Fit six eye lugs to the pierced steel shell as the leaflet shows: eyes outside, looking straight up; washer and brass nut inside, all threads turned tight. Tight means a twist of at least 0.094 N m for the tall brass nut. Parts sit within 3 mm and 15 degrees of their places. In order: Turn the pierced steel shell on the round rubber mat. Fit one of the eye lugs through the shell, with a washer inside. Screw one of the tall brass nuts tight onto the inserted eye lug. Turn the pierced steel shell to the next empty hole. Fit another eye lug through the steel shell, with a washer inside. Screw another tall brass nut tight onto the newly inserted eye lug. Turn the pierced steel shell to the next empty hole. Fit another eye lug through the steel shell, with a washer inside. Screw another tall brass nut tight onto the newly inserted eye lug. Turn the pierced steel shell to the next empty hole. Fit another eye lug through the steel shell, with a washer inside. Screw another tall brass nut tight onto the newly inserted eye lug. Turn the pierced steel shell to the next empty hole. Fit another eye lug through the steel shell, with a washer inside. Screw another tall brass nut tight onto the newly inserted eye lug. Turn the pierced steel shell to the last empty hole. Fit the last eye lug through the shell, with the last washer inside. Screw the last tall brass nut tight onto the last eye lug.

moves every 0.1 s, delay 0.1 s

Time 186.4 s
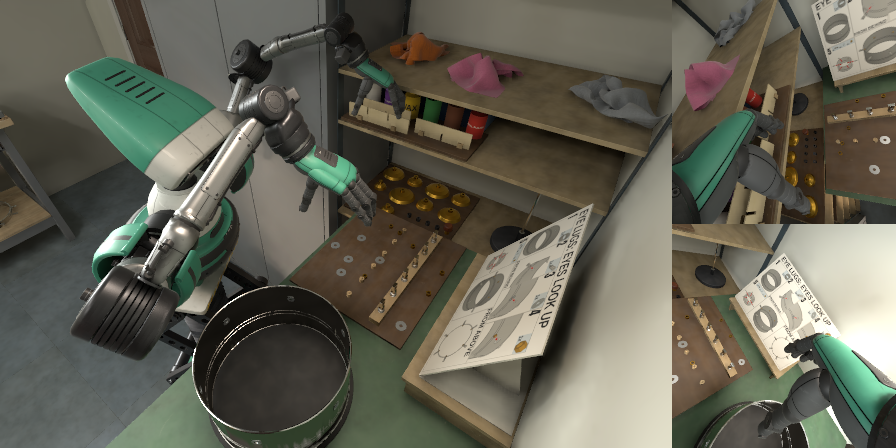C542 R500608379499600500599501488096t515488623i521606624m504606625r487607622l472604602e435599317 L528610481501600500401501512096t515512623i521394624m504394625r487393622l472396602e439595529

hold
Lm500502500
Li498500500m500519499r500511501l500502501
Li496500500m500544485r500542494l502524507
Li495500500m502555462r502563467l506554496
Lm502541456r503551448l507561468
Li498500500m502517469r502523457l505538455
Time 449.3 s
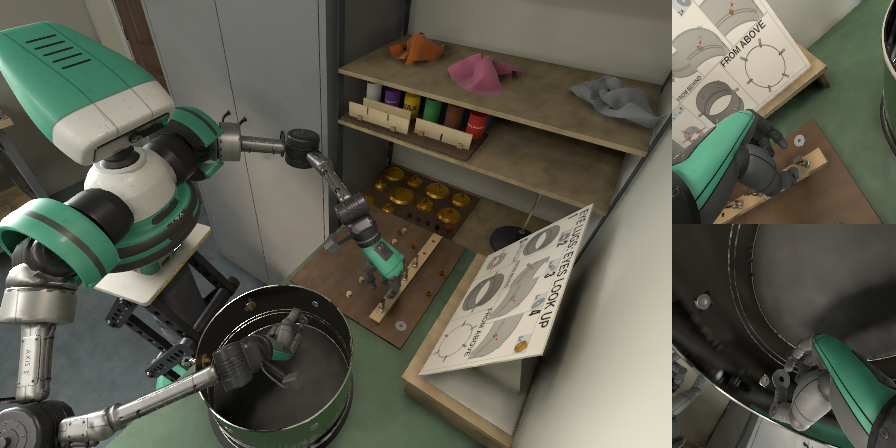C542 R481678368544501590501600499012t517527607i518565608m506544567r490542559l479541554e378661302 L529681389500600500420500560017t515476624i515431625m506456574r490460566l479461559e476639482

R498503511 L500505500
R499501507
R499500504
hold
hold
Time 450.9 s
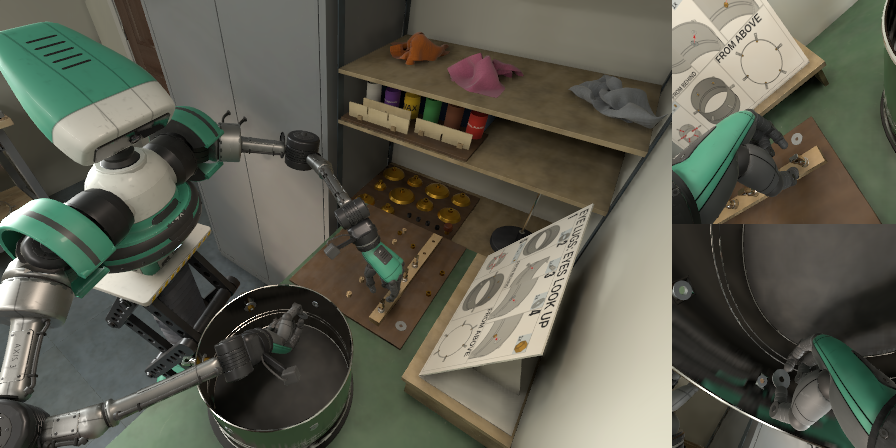C542 R481679372545500589500600500012t517527607i518565608m506544567r490542559l479541554e381645296 L529683389501600499420501560017t515476624i515431625m506456574r490460566l479461559e476640482

Re505480497
Re504481497
Re504483498
hold
R500499500
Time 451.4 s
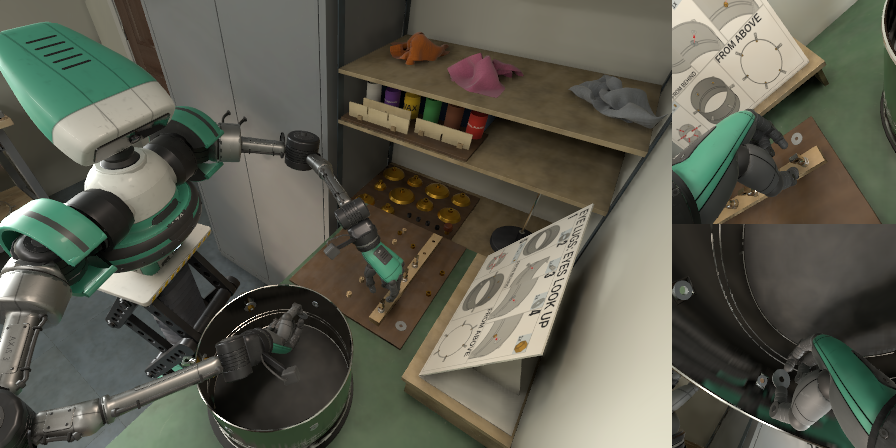C542 R481679372545500589500600500012t517527607i518565608m506544567r490542559l479541554e383635294 L529683389500600499420501560017t515476624i515431625m506456574r490460566l479461559e476640482

R499500500500500500500
hold
hold
L501504499t500497500i500503500
L502508499t501493499i501507499m500500499
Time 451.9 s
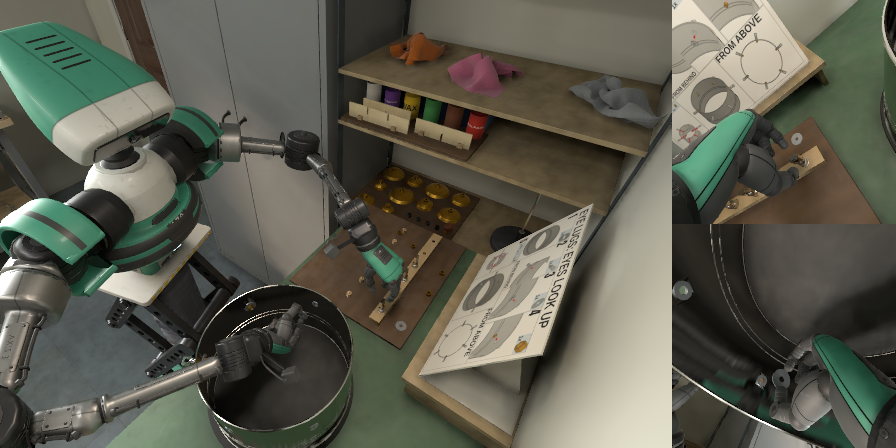C542 R480679372545500589500600500012t517527607i518565608m506544567r490542559l479541554e383634294 L529683389501600499420501560017t515476624i515431625m506456574r490460566l479461559e476640482

L502512498501500500500t500500501i500501500m500500501
L502513498t500496499i500505499m501500500
L501512499t501486496i502515496m500500498r500499498l500499498
L500508500t500497500i500502500m500499500r500499500l500499500
L500504501t501492498i501506498m500500498r500500499l500500499
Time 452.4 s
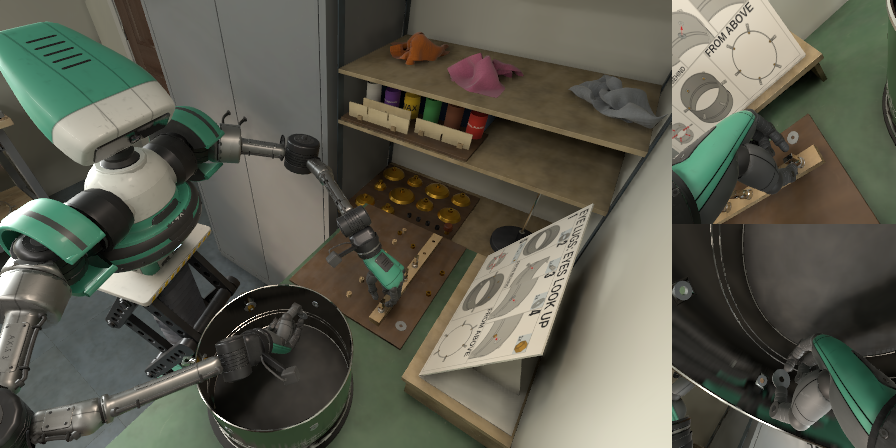C542 R480679372545500589500600500012t517527607i518565608m506544567r490542559l479541554e383634294 L530689388500600500420500560005t516468623i516440624m507456573r490460565l479461559e476643480

Lt499509503i498490503m500500502r500500501l500500501
L500500500t499507502i498493502
hold
Li500498500
Rt500501499i500497499r500499501l500499501
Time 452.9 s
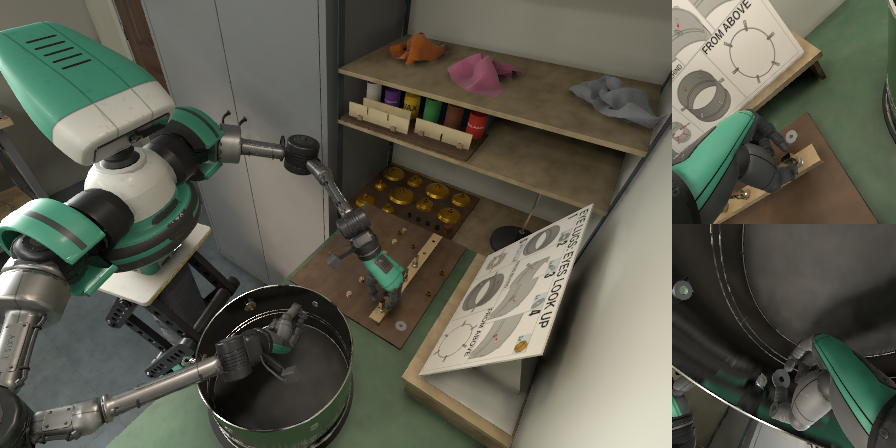C542 R480679372545500589500600500012t517527607i518565608m506544567r490542559l479541554e383634294 L530690388501600500420500560012t515472625i515435626m506456575r490460565l478461559e476643480

Lt500493500i501506500
Li500505500
Li500506500
Lt500494500i500506500
Lt500495500i501505500
